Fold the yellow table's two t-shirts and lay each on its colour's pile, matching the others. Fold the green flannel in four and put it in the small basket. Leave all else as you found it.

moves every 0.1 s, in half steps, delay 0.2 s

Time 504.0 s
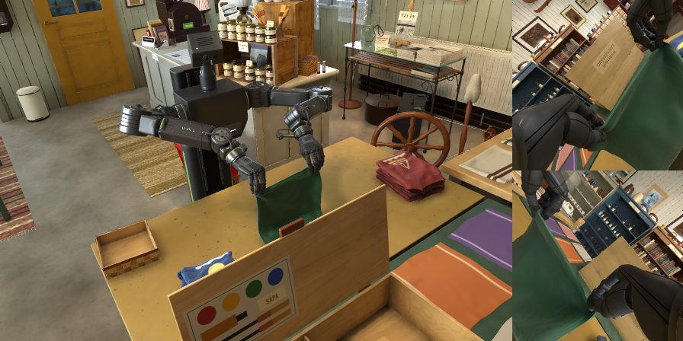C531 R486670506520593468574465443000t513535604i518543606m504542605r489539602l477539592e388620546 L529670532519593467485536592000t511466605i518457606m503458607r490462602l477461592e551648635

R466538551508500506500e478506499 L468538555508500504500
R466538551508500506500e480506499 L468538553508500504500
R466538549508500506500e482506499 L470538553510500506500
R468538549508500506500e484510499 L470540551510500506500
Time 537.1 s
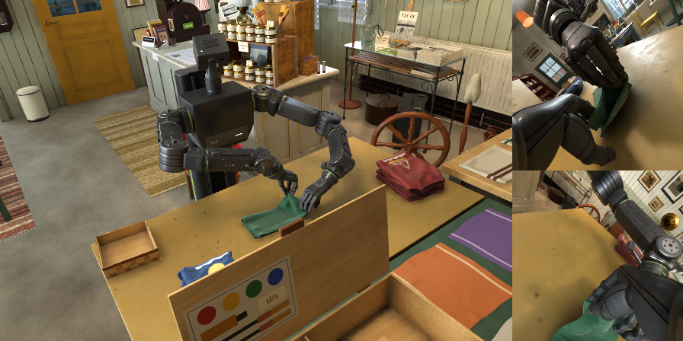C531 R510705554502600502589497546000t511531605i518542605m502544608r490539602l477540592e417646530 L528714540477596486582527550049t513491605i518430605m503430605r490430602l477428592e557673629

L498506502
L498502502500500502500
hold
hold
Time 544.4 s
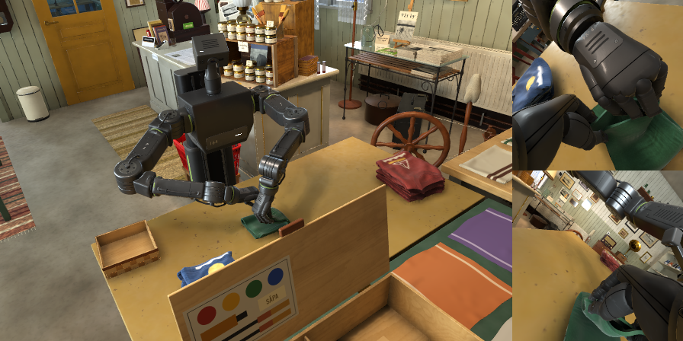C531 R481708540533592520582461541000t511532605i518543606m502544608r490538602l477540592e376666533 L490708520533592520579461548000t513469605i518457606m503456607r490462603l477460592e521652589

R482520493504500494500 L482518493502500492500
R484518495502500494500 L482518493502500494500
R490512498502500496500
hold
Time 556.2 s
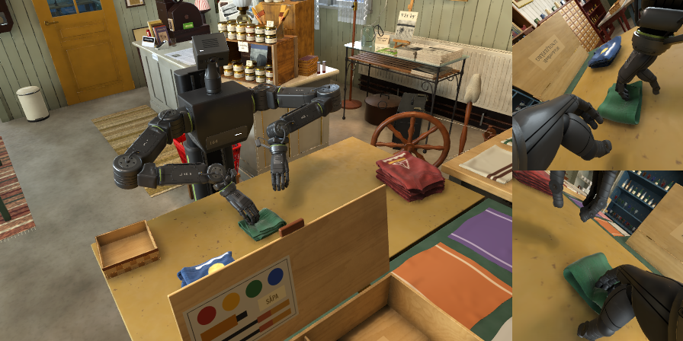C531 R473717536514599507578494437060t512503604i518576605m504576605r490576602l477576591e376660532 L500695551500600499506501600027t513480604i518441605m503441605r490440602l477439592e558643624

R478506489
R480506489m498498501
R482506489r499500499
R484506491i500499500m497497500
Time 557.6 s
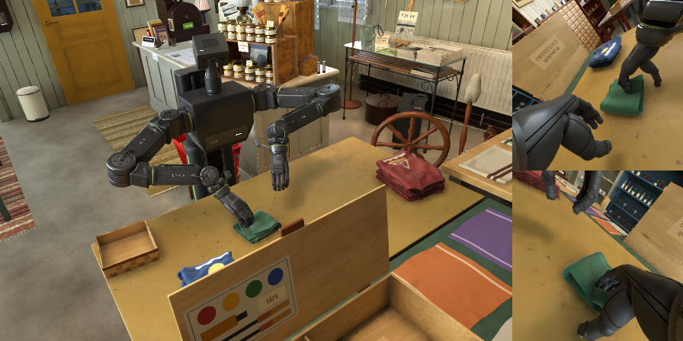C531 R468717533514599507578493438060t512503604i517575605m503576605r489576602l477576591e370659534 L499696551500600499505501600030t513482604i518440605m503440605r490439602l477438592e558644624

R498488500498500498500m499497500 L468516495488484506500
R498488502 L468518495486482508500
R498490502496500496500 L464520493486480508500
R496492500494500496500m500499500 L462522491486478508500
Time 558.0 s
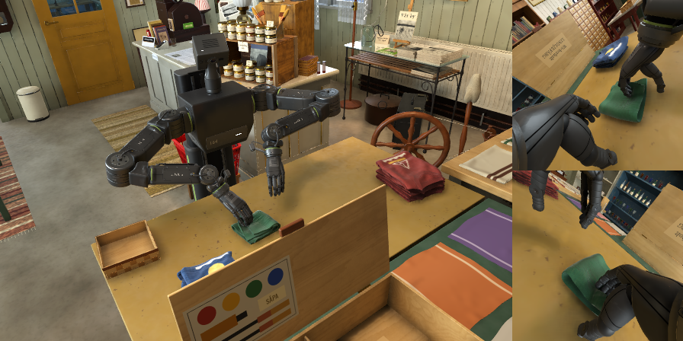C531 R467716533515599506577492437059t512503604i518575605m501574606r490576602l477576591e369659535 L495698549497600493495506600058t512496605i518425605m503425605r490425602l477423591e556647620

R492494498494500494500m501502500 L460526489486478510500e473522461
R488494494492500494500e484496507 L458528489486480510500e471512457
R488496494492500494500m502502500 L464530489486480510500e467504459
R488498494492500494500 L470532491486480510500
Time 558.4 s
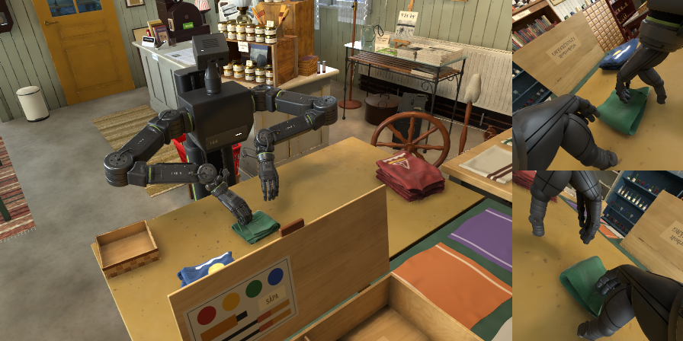C531 R467715532517598503577488438058t512503604i518575605m502573606r490576602l477576591e367659536 L488702547494599484482514597059t512497604i518425605m503425605r490424602l477423591e552653614

R490502496494500494500 L480536493490486506500e473498469
R492504498496500494500 L486538496e477486473
R494508500496500496500 L494536498e485492483
R496510502498500496500 L496536500e490508490
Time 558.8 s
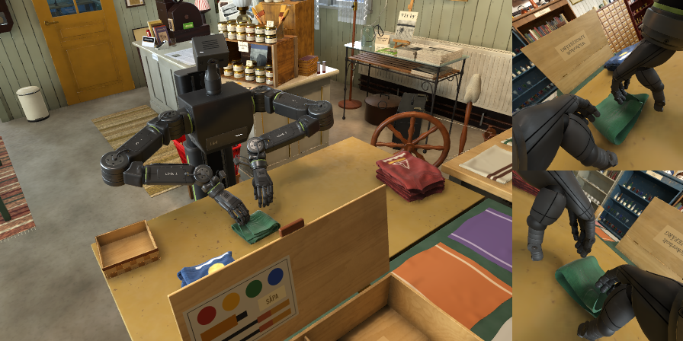C531 R465714531521598499577482438059t512503604i518575605m504575606r490576602l477576591e364659537 L482708545491597476470521593059t512497604i518425605m503425605r490424602l477423591e547654608

R500512502498500498500 L500532502
R502514502 L500528504
R502512502 L500520504
hold
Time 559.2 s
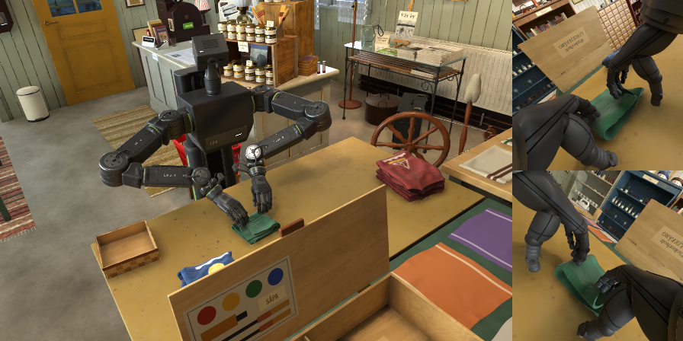C531 R464716530524597497576480438059t512503604i518575605m504575606r490576602l477576591e362660538 L481715544491596475469521593059t512497604i518425605m503425605r490424602l477423591e545654605

hold
Rm500501500 Lm500501500
L502500502
Lm500502500
hold
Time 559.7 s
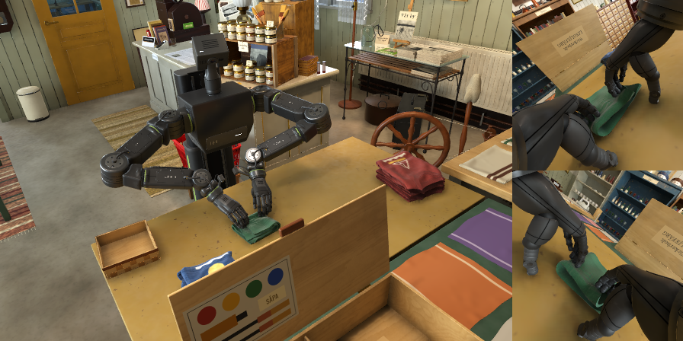C531 R464718530524597497576479439059t512503605i518575605m504575605r490576602l477576591e363661538 L481717544491596475469522593060t512497604i518425605m504423605r490424602l477423591e544656605

Rt500505500i500495500m500495500r500496500l500495500 Lt500495500i500505500m500505500r500505500l500505501
R502500500l500495500 L502502498
R504502498t500505500i500495500m500495500r500496500l500496500 L502502496t500495500i500505500m500505500r500505500l500505500
R506502496t500504500i500495500m500495500r500495500l500500499 L502502494t500496500i500505500m500505500r500505500l500504500
R506502496t500504500i500495500m500495500l499502498 L502502496t500496500i500505500m499505500r500505500l500504500
R506502496t500504500i500495500m500495500r500495500 L502504496t500496500i500505500m499505500r500505500l500505500
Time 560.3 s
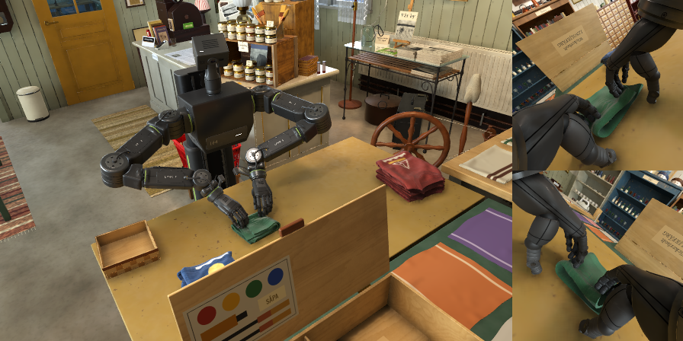C531 R464718530524597497576479439051t513507605i518571605m504572605r490572602l478569593e363661538 L481717544491596475469522593052t513492604i518429605m504426605r490429602l477429592e544656605

R504502496t500504500i500495500m500495500r500495500 L502504496t500496500i500505500m500505500r500505500
R504504496t500504500i500495500m500495500r500495500l500497499 L504504494t500496500i500505500m500505500r500505500l500504500
R504504496t500504500i500495500m499495500r500495500l500494500 L504504494t500496500i500505500m500505500r500505500l500504500
R506504496t500504500i500495500m499495500r500495500l500494500 L502504494t500496500i500505500m500505500r500505500l500505500
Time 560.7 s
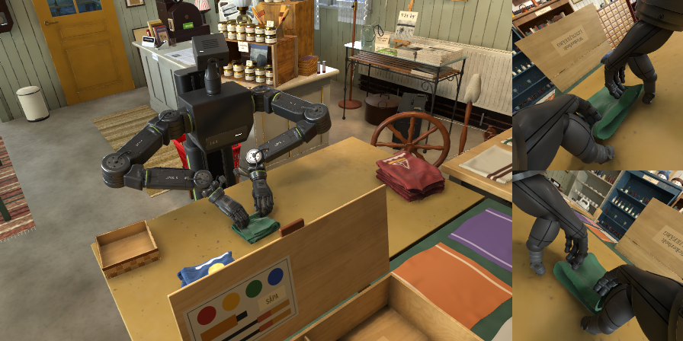C531 R465718529524597497576479439041t513512605i518566605m504566605r490567602l477570592e364661537 L482718542491596475470522593043t513488604i518434605m503430605r490435602l477434592e544656605

R506506496t500504500i500495500m499495500r500494500l500494500 L502504496t500496500i500505500m500504501r500505500l500504500
R504506494t500504500i500495500m500495500r500494500l500494500 L502504496t500496500i500505500m500504501r500505500l500505500
R504506494t500504500i500495500m500495500r500494500l500494500 L502506494t500496500i500506500m499504501r500505500l500505500
R504506496t500504500i500495500m500495500r500494499l500495500 L502506494t500496500i500506500m499505500r500505500l500505500
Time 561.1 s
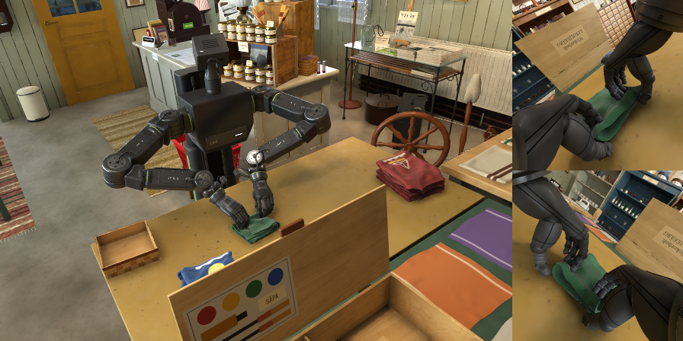C531 R466718528524597497576479439032t513517605i518561605m504561605r490561603l477563591e365661537 L482718541491596474469522593033t513483605i518439605m504434605r490441602l477440592e544656605

R504506496t500505500i500495500r500494499l500495500 L504506494t500495500i499507500m499505500r500505500l500505500
R504506494t500505500i500494500m500496501r500494500l500495500 L504506494t500495500i500507499m500505500r500505500l500506500
R504508494t500505500i500494500m499496501l500495500 L504506494t500495499i500508499r500505500l500506500
R504508494t500505500i500494500m499496501r500494500l500495500 L504506494t500495500i500508500m500504501r500505500l500506500
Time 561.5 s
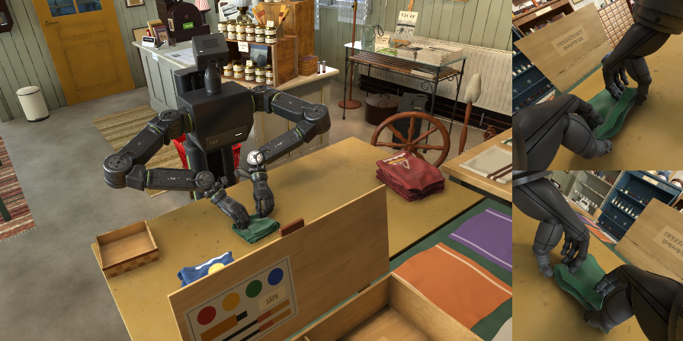C531 R467718527524597497576479439022t513521605i518555606m504557605r490555602l477556591e366662537 L482718540491596474470522593025t513479605i518444606m503439605r490448602l477446592e544656605

R502508494t500507499i500493499m499495500r500494499l500495500 L502506494t500495500m500504501r500505500l501506500
R504508494t500506499i500492499m500495500r500493499l500495500 L502506492i499509499m500504501r500505500l501506500
Rt500503499i500492499m500495500r500494499l501495500 L502508494t499493499i499505498m500505500r500505500l500506500
R502510496i499492499m500501500r500494500l501495500 L502508496t499497499m499505500r500505500
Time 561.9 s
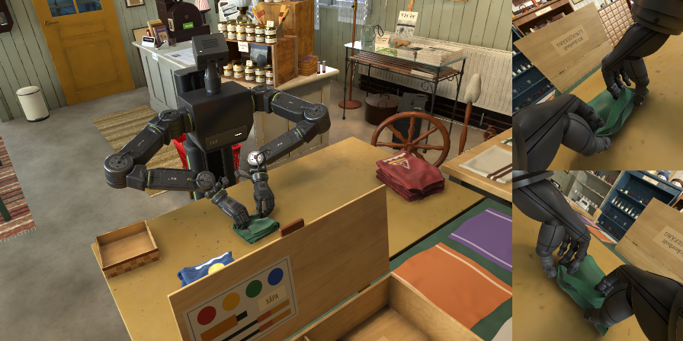C531 R468718526524597497576479439016t513523605i518550606m503552605r490550603l476550592e367661536 L483718539491596474470522593017t513476605i518450607m504444605r490454602l476454592e544656604

R500510498t500513497i499494498m500499500l500497500 Lm499505500r500505500
Rt502530490i498487494m500495498r500496499l500499500 Lt500488497i500507498m500501500r500498500l500497500
Rt504542479i498479488m500491496 Lt502472489i499515494m500505497l501495500
Rt504541476i499476487m501489495r500496499 Lt504460479i498522489m501509495
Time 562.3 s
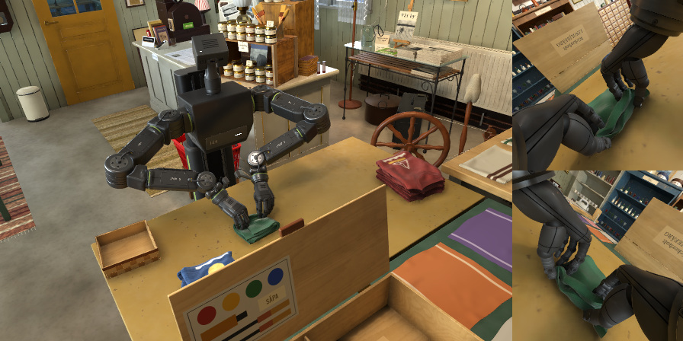C531 R469718526524597497576479439013t514521605i518546606m503549604r490546603l477544592e367661536 L483718538491596474470522593015t513477605i517452606m503448605r489460603l476459592e544656604

Rr501493497l500499500 Lt505460476i498525487m500511495
hold
Ri498474487m500490496r501493497l500498500
Rt504537477 Lt504464477i497527487m501511496r500501500l500501500
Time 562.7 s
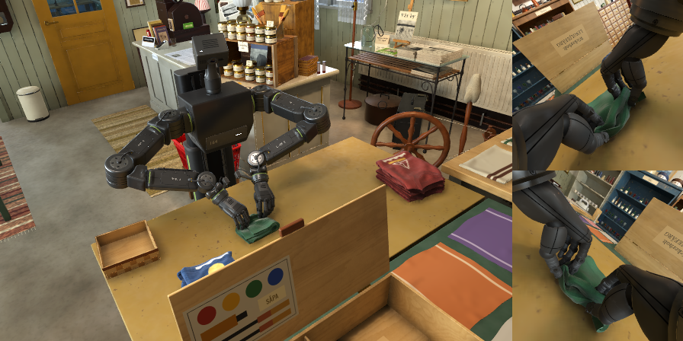C531 R469718526524597497576479439004t515530604i517547606m504547604r489544603l477544592e367661536 L483717538491596474469522593006t515469603i518452606m503447604r490457602l477455592e544656604

hold
Rt503538476i497473486m500490495l500499500
Rm501489495l500499500 Lt504463477i497528486m501512496r500501500l500501500
Rt503539476
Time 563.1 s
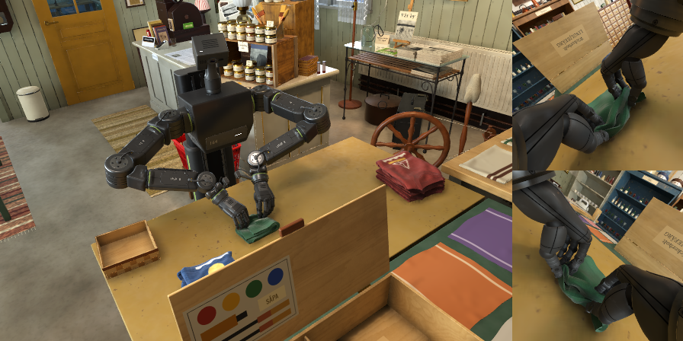C531 R469718526524597497576479439003t516530604i518547606m503546604r490540601l477542592e367661536 L483717538491596474470522593006t515468603i518452607m503448604r490457602l477455592e544656604

R498508500i497473486l500499500 L502508502r500501500l500501500
R498504500t503539476 L502504502t504462476i497528486m501512495r500501500l500502500
R500498500i496472486 L502498502
R500494500r500498499 L502494500m500513495r500501500
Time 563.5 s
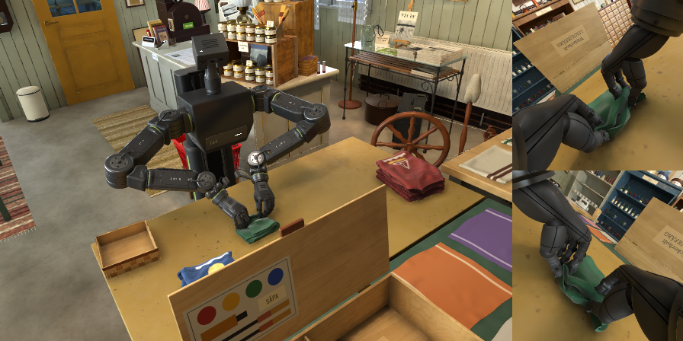C531 R469718525524597497576479439003t516531604i519547607m505546605r490539601l476541592e367661536 L483717538491596474469522593006t515469604i518452607m503448605r490458602l477456592e544656604

R500490500 L500490500e502486500
R500486500t503540475m498489494 L500486502i497529485e498486498
R500482500r500499500 L500482502t504461476r500501500e498484498
R500480502i496472485m500489494 L502480502
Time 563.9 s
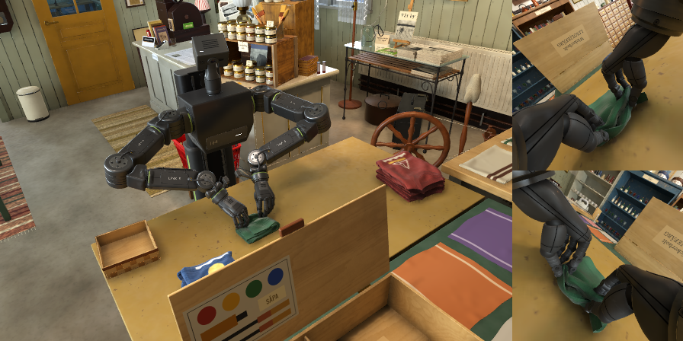C531 R469716525524597497576479438003t516530604i519546607m506545605r490537600l476540592e367661536 L483716537491596475469522593005t515468604i518452607m503449605r490459603l477458592e544655605

R500478502t503540475 L502478500i497530485l500501500
R502480502i496471485m503492496r500499500 L502480502t504461475
R502482500 L502482502m502512494r500501500
R502484500r501499500 L502486502
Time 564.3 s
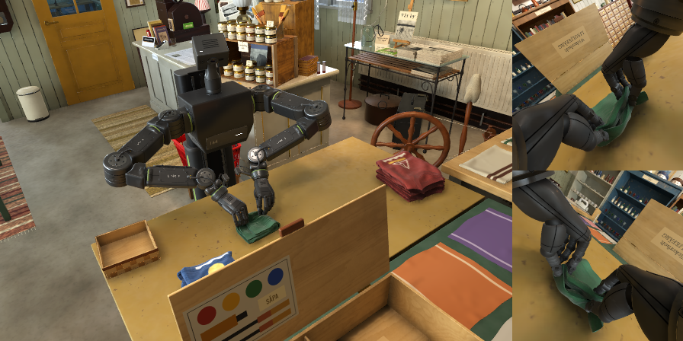C531 R469713525524597497576479439001t516531604i519547607m502542604r490537600l476540592e367659536 L484713537491596475469521593005t515468604i518452607m502450605r490460603l477458592e544652605

R500488500m499491495r501498500 L500488502m501512494
hold
Rr500499499 L500496502
hold
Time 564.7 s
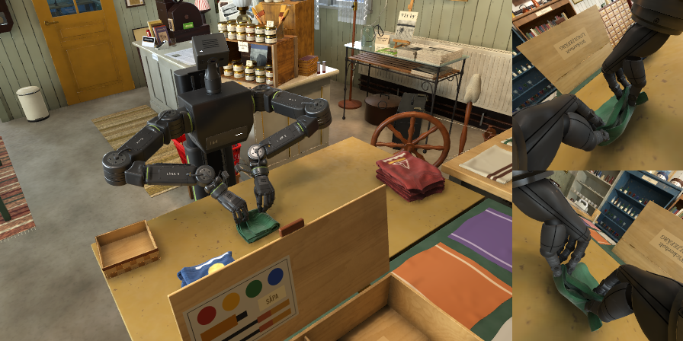C531 R469711525524597497576480438001t517531604i519547607m506543604r491536600l476540592e367658536 L484711537491596475469521593005t515468604i518452607m504450605r490461603l477459592e545651605

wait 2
R502490500 L502492500
R504482498 L504482496
R504474494 L504474494
R504472494500502500500 L504472492
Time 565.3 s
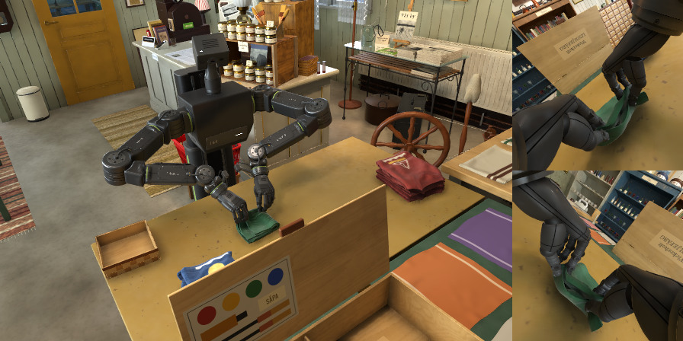C531 R469710524524597497576480439001t517531604i519547607m505543604r491534599l476540592e366657536 L484710537491596475469521593005t515468604i518452607m504450605r490461603l477459592e545650605

R504470494 L504470492500502500500e500476502
R504468494e508478496 L506468492
R504464494 L506464494
R504462494500502500500 L504462494500502500500
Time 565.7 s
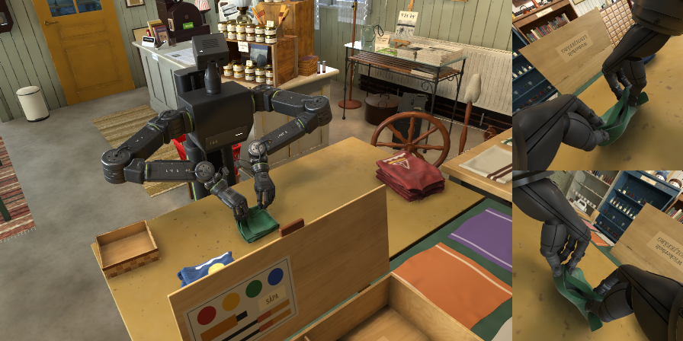C531 R470706523524597497576480438001t517531604i519547607m505543604r491534599l476540592e367655536 L484706535491596475469521593005t515468604i518452607m504450605r490461603l477459592e545647605

R504458496 L502460496
R502458500 L502458498
R500456502500502500500 L502456500500502500500
R498456502 L500454500
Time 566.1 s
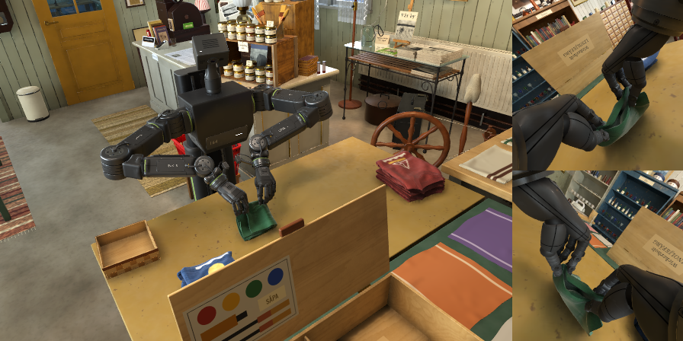C531 R470699522524597497575480437001t517531604i519547607m505543604r491534599l476540592e367651535 L485699534491596475471521593005t515468604i518452607m504450605r490461603l477459592e545643606

R498454502500502500500 L500456502500504500500e502474508
R498456502498502500500 L500456500e500468508
R500458502498502500500 L500458502
R498460502500502500500 L500458502498502500500
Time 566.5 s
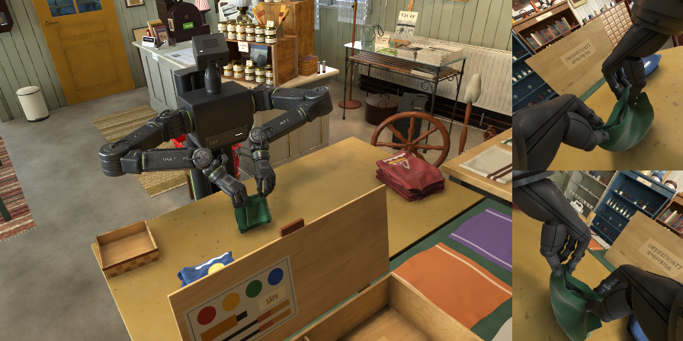C531 R470691521524597497574480436001t517531604i519547607m505543604r491534599l476540592e367648536 L485691533490596476472521594005t515468604i518452607m504450605r490461603l477459592e545638607

R500460504500502500500 L500460502
R498462504 L500462502500502500500
R498466504500502500500 L500466502
R498468502500502500500 L500468502500502500500
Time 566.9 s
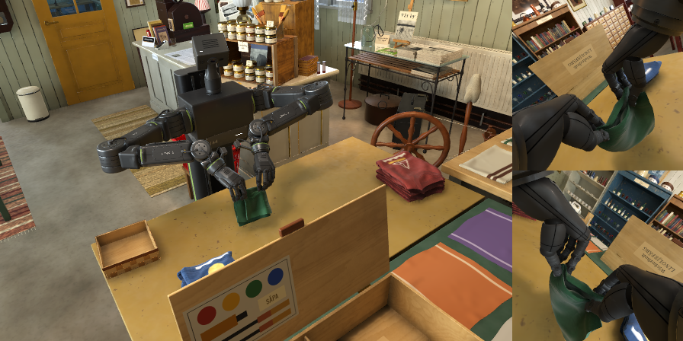C531 R470684521524597496573479435001t517531604i519547607m505543604r491534599l476540592e366646536 L485683533490596475473522594005t515468604i518452607m504450605r490461603l477459592e545634609

R500470502 L500470502
R500472502 L500474502
R500482504 L500482502500502500500
hold
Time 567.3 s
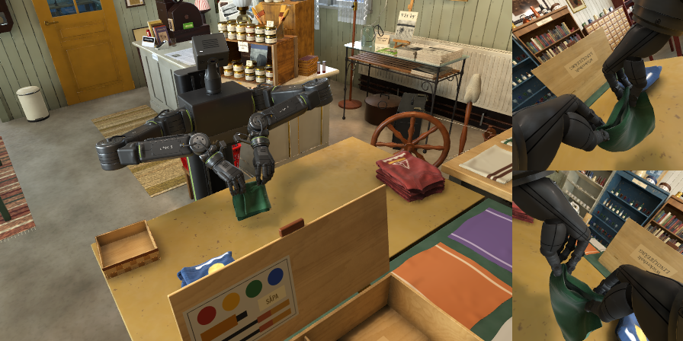C531 R470678521524597496573479435001t517531604i519547607m505543604r491534599l476540592e366644536 L485678533490596475474521594005t515468604i518452607m504450605r490461603l477459592e545631610

R500496502500502500500
hold
hold
hold
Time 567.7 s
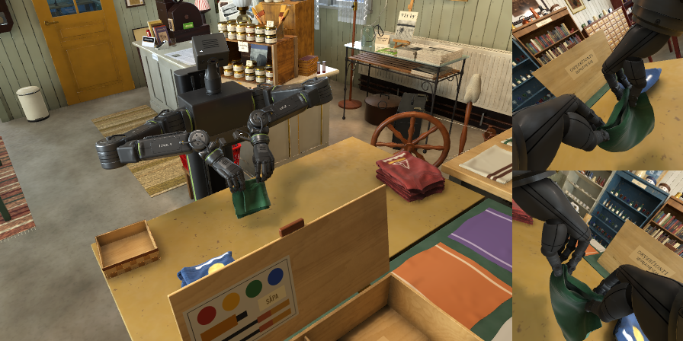C531 R469676521524597496573479434001t517531604i519547607m505543604r491534599l476540592e366643536 L485676533490596476475521594005t515468604i518452607m504450605r490461603l477459592e545630610

hold
B498495499
B495486498
B491477497
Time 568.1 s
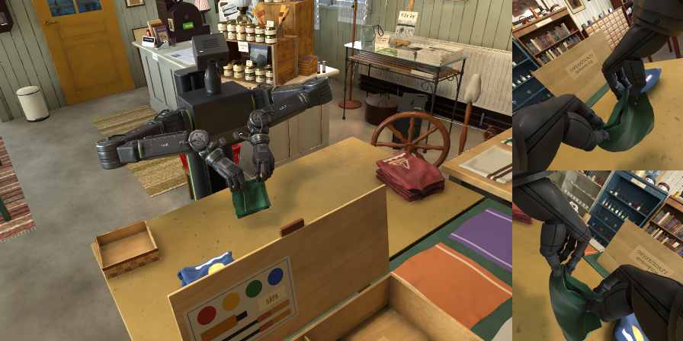C531 R469676521524597496572479434001t517531604i519547607m505543604r491534599l476540592e366643536 L485676533490596476475521594005t515468604i518452607m504450605r490461603l477459592e545630610

B488469496
B485461495
R496498502 B482454494
B479448494
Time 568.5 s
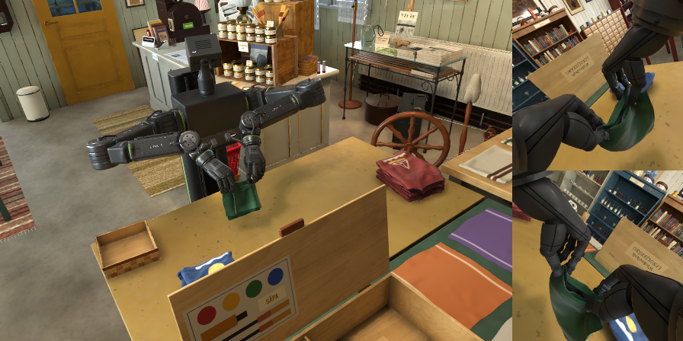C531 R459676520523597495572479433001t517531604i519547607m505543604r491534599l476540592e356643535 L475676531489596476476521595005t515468604i518452607m504450605r490461603l477459592e535630608

B478444493
B477441492
B476438492
B475437492
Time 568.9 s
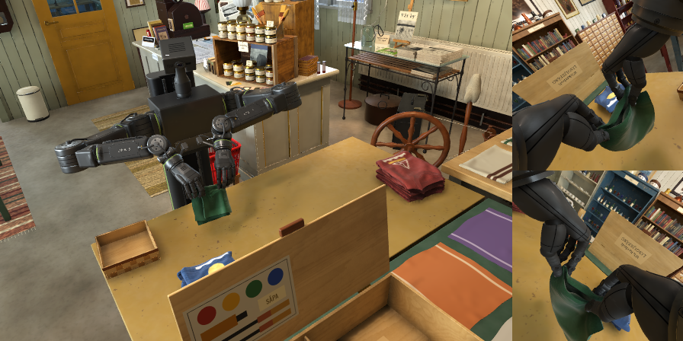C531 R433676515524597495570479432001t517531604i519547607m505543604r491534599l476540592e330643533 L449676526489596476478521595005t515468604i518452607m504450605r490461603l477459592e511630602

B475438492
B476440492
B477442492
B479446493
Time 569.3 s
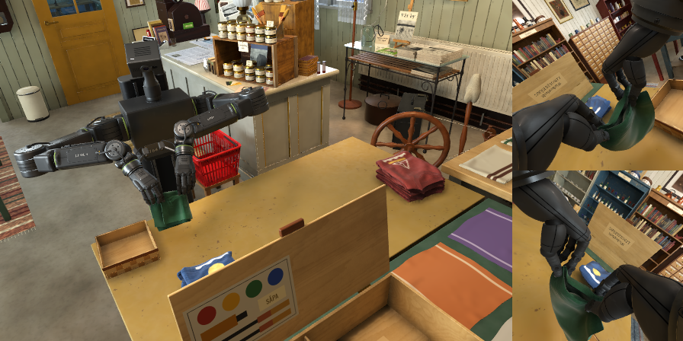C531 R400676511524597494569479430001t517531604i519547607m505543604r491534599l476540592e298643531 L416676521488596476480521596005t515468604i518452607m504450605r490461603l477459592e480630595

B481452494
B484458495
B487465495
B490474496
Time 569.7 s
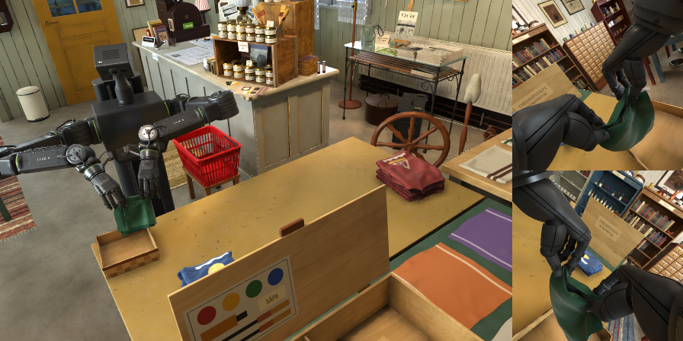C531 R371676507524597494567479429001t517531604i519547607m505543604r491534599l476540592e270643530 L387676517488596477482521596005t516468604i518452607m504450605r490461603l477459592e454630590

B493483498
B496491499
hold
hold
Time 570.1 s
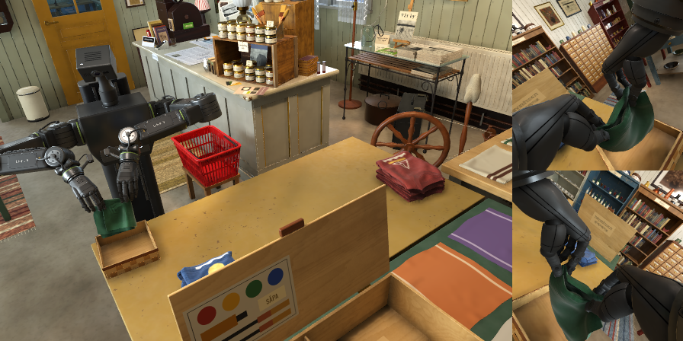C531 R357676506524597494566479428001t517531604i519547607m505543604r491534599l476540592e256643529 L373676516488596477483521596005t516468604i518452607m504450605r490461603l477459592e441630588

hold
hold
hold
hold
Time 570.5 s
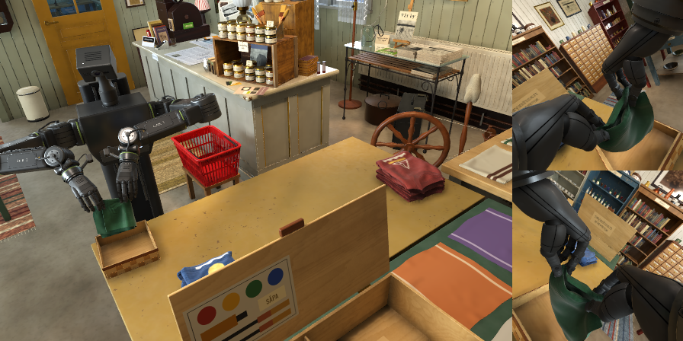C531 R357676506523597494566479428001t517531604i519547607m505543604r491534599l476540592e255643529 L373676516487596477483521596005t516468604i518452607m504450605r490461603l477459592e440630588

hold
R502498502
R506498496 L506498496
R508498488 L510498488
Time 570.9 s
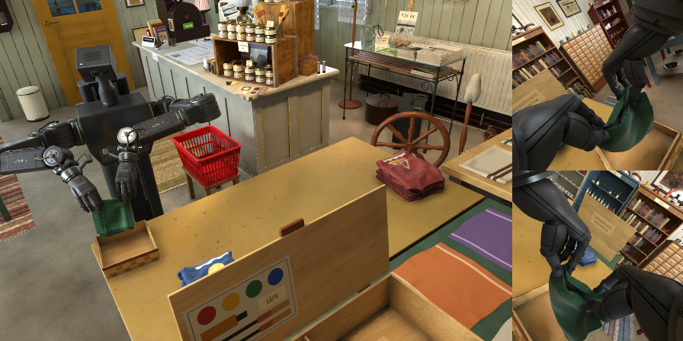C531 R356676506523597494566479428001t517531604i519547607m505543604r491534599l476540592e255643529 L373676516487596477483521596005t516468604i518452607m504450605r490461603l477459592e439630588

R513500482 L513500482
R515500482 L515500480498500500500
R515500482498500500500 L515500482
R515500482 L515500482
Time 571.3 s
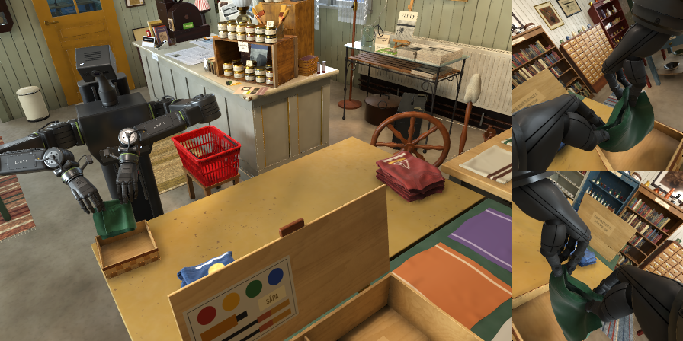C531 R357676504523597494566479428001t517531604i519547607m505543604r491534599l476540592e256643529 L374676514487596477483521596005t516468604i518452607m504450605r490461603l477459592e440630588

R515500480498500498500 L515500482
R515500478 L517502481498500498500
R515502478 L517502479
R517502479498500500500 L517502479
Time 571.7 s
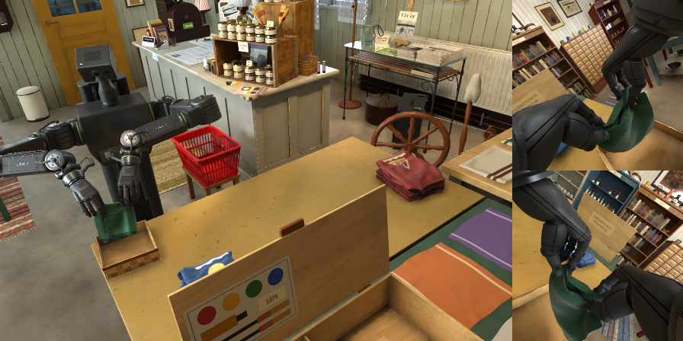C531 R360676499524597493566479428001t517531604i519547607m505543604r491534599l476540592e259643527 L377676509488596476483522596004t516468604i518452607m504450605r490461603l477459592e440632587

R517502479 L517502479498500500500
R517502477 L517504479
R517506479498500498500 L517506477e496502496
R517512477496500498500 L517510477498500498500
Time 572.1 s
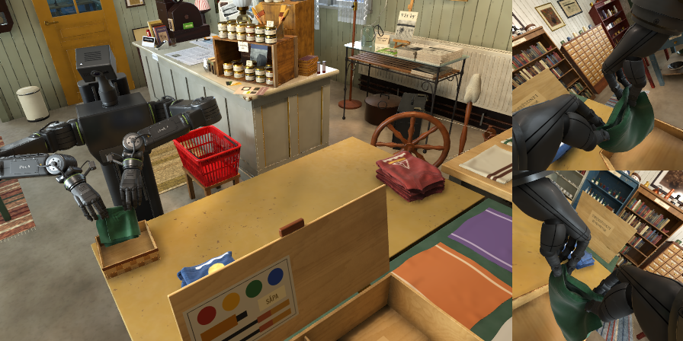C531 R363677495524597493566478428001t517531604i519547607m505543604r491534599l476540592e262643526 L379676506488596475483523596004t516468604i518452607m504450605r490461603l477459592e440633587

R517518477 L517516477496500498500
R517522477496500498500 L517522477
R515526480 L517528481496500498500
R513528484496500498500e512510494 L513530484496500498500
